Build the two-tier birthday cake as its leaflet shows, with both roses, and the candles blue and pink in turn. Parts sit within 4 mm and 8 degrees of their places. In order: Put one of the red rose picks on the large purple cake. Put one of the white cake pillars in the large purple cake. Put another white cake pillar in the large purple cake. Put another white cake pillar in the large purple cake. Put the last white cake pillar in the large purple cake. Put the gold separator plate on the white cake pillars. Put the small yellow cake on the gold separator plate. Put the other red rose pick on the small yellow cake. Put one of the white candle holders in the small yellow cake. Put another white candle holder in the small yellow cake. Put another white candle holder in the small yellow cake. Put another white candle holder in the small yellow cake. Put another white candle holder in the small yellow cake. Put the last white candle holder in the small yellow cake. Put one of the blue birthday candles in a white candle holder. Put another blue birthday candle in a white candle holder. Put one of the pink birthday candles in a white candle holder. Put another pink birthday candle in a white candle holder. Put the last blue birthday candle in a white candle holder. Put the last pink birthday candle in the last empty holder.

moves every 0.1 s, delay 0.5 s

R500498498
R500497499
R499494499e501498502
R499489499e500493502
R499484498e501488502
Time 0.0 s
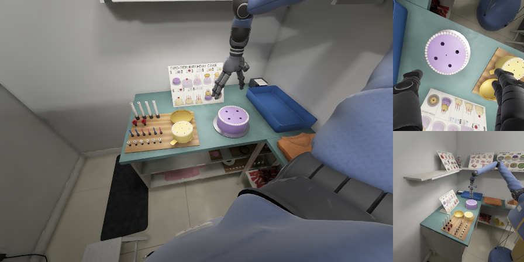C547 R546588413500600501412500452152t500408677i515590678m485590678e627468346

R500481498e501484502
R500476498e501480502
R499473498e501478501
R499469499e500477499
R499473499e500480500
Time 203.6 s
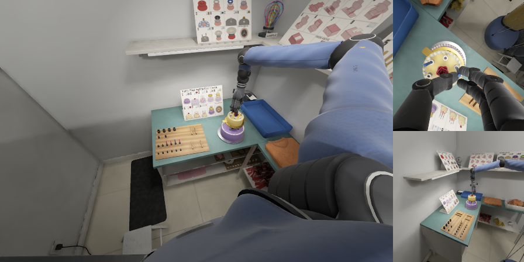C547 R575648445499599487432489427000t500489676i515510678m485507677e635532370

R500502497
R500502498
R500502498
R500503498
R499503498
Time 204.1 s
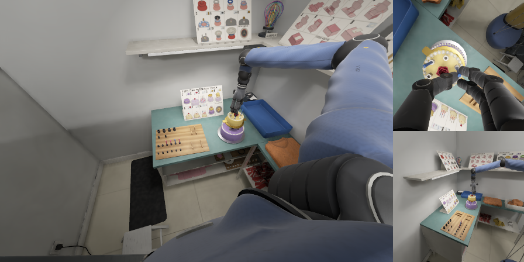C547 R575649445498599489433490427000t500489676i515510678m485507677e636532369

R499502499
hold
hold
hold
Rt500502499i500497499
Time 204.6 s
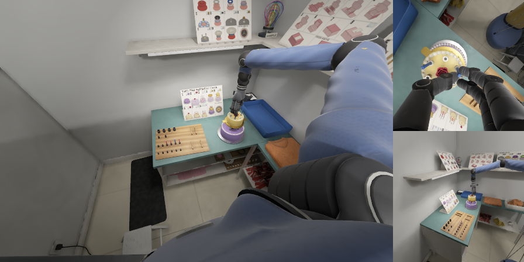C547 R575651445498599489433490427000t500489676i515510678m485507677e636533369

R500497498t500499500i500499500
Rt500498500i500502500m500502500
Rt500497500i500503500m500503500
R499497498t500497500i500504500m500505500
R499494498t500492500i500508500m500509501
R499486498t500492500i500508500m500510501
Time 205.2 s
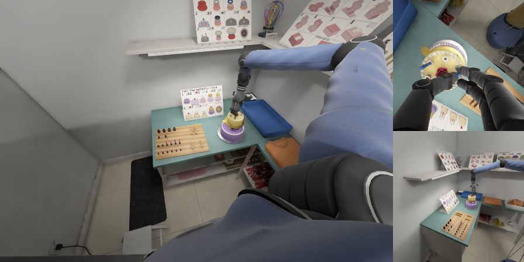C547 R575652445498599489433490427000t500489676i515510678m485507677e636533369

R498479498
R490476497m500505500
R478479494
R460487491
R446497489e473494519
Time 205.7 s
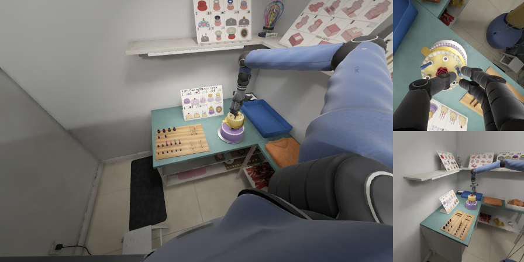C547 R575651445498599489433490427010t500483676i515516678m485514677e636533369

R436504488499499500500e464492524
R433507487499498500500
R432509486500497500500
R432510486
R433512485500498501500e456503523
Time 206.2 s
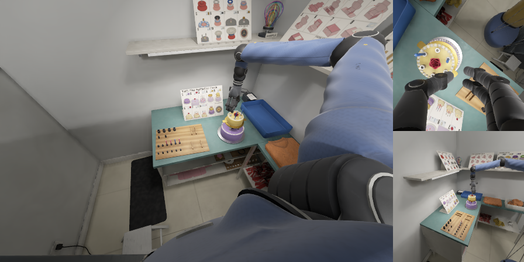C547 R563642443498599489433491427020t500478676i515520679m485520678e633530371

R433513486499497501500e451502523
R433514487499496501500
R434516487500497501500
R434518486500497501500
R435518486500497501500e447512516
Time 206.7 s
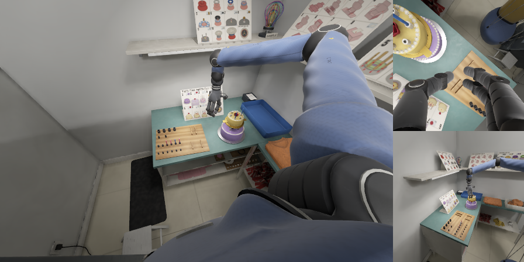C547 R529647437499599488435491425020t500478676i515520679m485520678e614528383

R435520487500497501500e444511514
R436521487500497501500
R438524487500497500500
R438526488500497501500
R438530487500497501500e439523504
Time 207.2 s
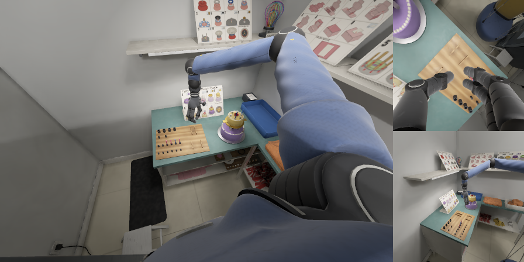C547 R495656430500599487440490421020t500478676i515520679m485520678e588531393

R442534487
R447537489501498500500
R454542490
R467541493
R479539495501500501500
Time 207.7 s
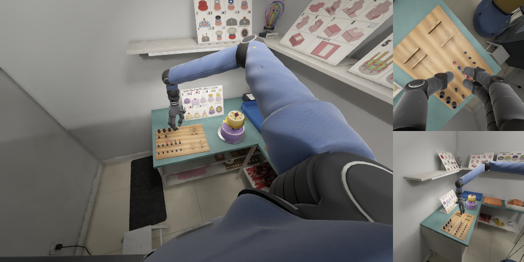C547 R462669424501599486444488418020t500478676i515520679m485520678e557539399

R492529498e485521496
R499520498
R500509499
hold
hold
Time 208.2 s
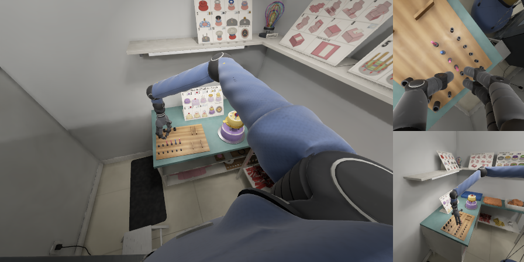C547 R439690420502599485446489417020t500478676i515520679m485521678e530553398

hold
hold
hold
R501499499
hold
R501499499
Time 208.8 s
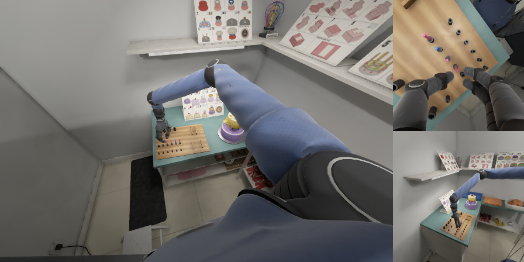C547 R438698420501599486446489416020t500478676i515520679m485521678e526559397

hold
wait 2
R499507498t500505500i500494499m500496500
R499516498
R499518498m500496500
R499512499t500505500i500495500m500496500
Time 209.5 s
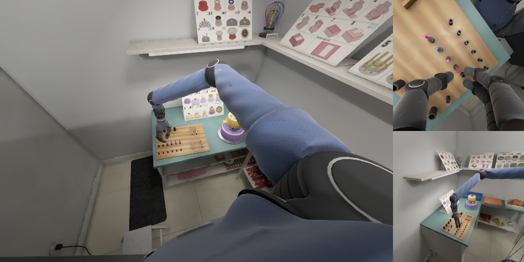C547 R438699420501599486446489416020t500478676i515520679m485521678e526559397

R500505499m500496500
Rt500505500i500496500m500496500
Rt500505500i500495500m500495500
Rt500505500i500495500m500496500
R499499499t500499500i500501500m500495500
R499497499t500501499i500499499m500499500
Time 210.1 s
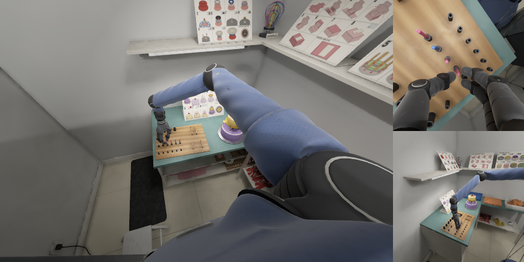C547 R438705420501599486446489416009t500484676i515514678m485516678e524564396

R500490499500499500500t500504498i500496498m500499499
R501480499t500505498m500499499
R505466500
R512455503e516473505
R526451507e527468506
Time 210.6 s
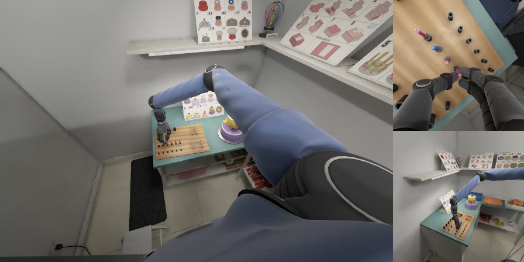C547 R438706420501599486446489416000t500488677i515511678m485509678e524564396

R539452511t500503499e537468505
R548457514500499500500e545472504
R553461515499498500500e547474502
R556465515499498499500
R556469516499498499500
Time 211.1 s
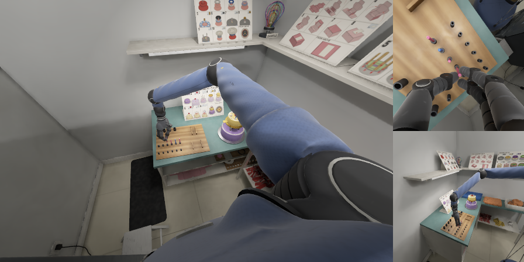C547 R442691421501599487447489416000t500490676i515511678m485509677e534552398

R557472516499498499500
R559474517499497499500e543483494
R560476517500497499500e540485493
R560477517500497499500e541485491
R560478517500497499500e539487490
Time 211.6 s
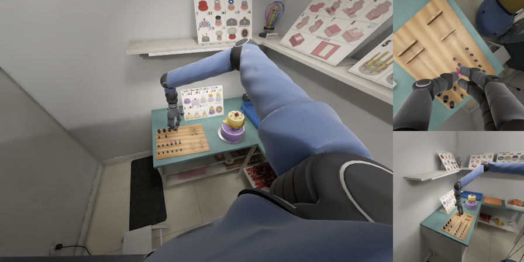C547 R464672428500599487449489415000t500490676i515511678m485508677e554540399

R560480517500497499500e535491490
R560480517500497499500e534491489
R561482517500497499500
R561483517499497499500
R561484517499498499500
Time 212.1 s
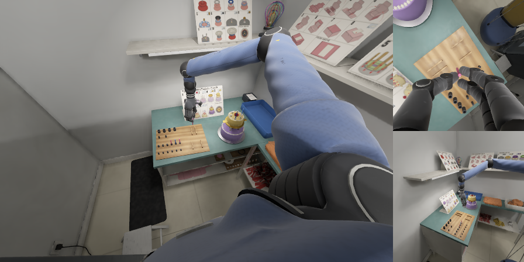C547 R495660437501599487453489413000t500490676i515511678m485508677e579531395

R561485518500498500500e525495489
R562486517501498499500
R562486517501498499500
R561489516500498499500
R561491517500498499500e512501494
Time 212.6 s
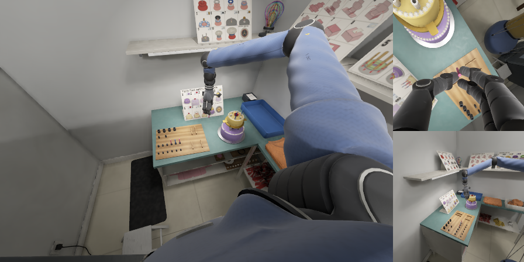C547 R527650447502599486458488410000t500490676i515511678m485508677e599526389

R556494516e508501496
R548498514e505504498
R539502510e502506500
R522508505
R509510501
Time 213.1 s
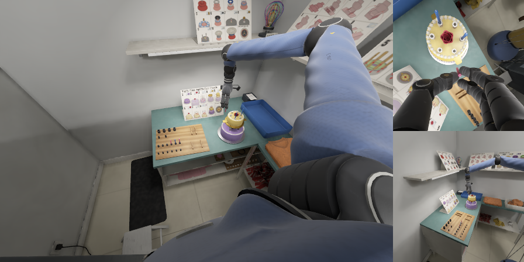C547 R563644458502599486461488409000t500490676i515511678m485508677e616524381

R500507499
hold
hold
hold
hold
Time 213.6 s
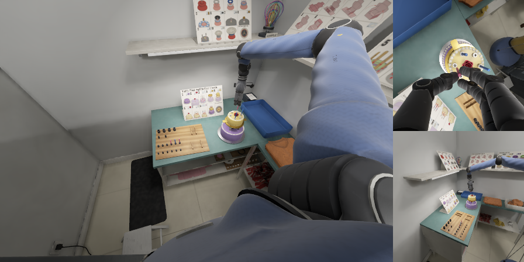C547 R582645464503599486462488408000t500490676i515511678m485508677e619525379

hold
hold
R498498497
hold
R499498498
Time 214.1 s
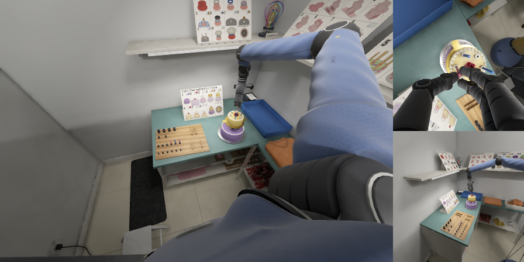C547 R583647465503599486462489408000t500490676i515511678m485508677e619526379

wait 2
R501499498
R502501499
R502502499
R501501499
R500500499
